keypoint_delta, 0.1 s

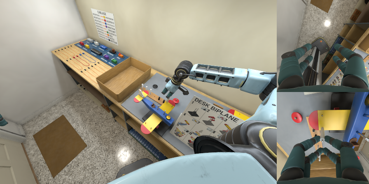R 190 506 396, -11 99 10, -72 -1 -69, 6, tips 18 -12 131, 19 10 130, -19 6 130, -19 -5 130. L -441 286 85, 0 100 0, 27 0 96, 56, tips 19 36 131, 19 -36 131, -19 -36 131, -19 36 131. Base. Head -21 50. Camera 700, 0 77 64, 100 0 0

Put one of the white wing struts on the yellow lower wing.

R499507500497499496506499504t500509497i500486494m500487493r500514493 L500500500501500505498500496t500501500i500500500m500500500r500501500 B500500500
